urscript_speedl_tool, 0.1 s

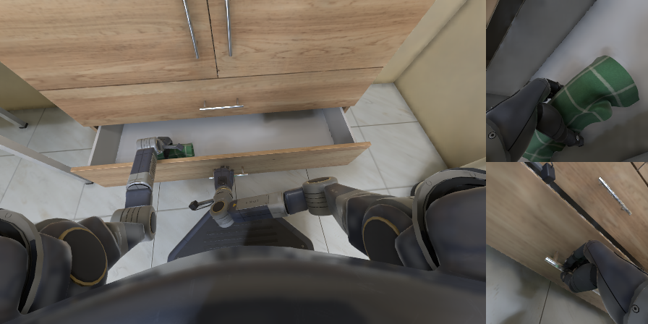R -92 748 286, -2 93 36, -9 -37 93, 2, tips 15 42 122, 19 59 126, 4 60 126, -13 62 122, -28 58 109. L -364 798 432, -13 99 -11, 9 -10 -99, 94, tips 15 7 124, 21 -103 125, 4 -99 126, -12 -99 122, -29 -99 105. Base. Head -5 64. Camera 926, 0 90 44, 100 0 0

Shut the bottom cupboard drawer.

speedl(in_tool([0.000, 0.000, 0.000, 0.00, 0.00, 0.00]), a=5) # right
rq_move(255) # right
set_thumb([0.000, 0.000, 0.000]) # right
set_index([0.000, 0.000, 0.000]) # right
set_middle([0.000, 0.000, 0.000]) # right
set_ring([0.000, 0.000, 0.000]) # right
set_little([0.000, 0.000, 0.000]) # right
speedl(in_tool([-0.005, 0.003, -0.033, 0.00, 0.00, 0.00]), a=5) # left
rq_move(5) # left
set_thumb([0.002, -0.013, 0.010]) # left
set_index([-0.002, 0.024, 0.011]) # left
set_middle([0.000, 0.000, 0.000]) # left
set_ring([0.000, 0.000, 0.000]) # left
set_little([0.000, 0.000, 0.000]) # left
set_base([0.000, 0.000, 0.00])
set_head([0.00, 0.00])
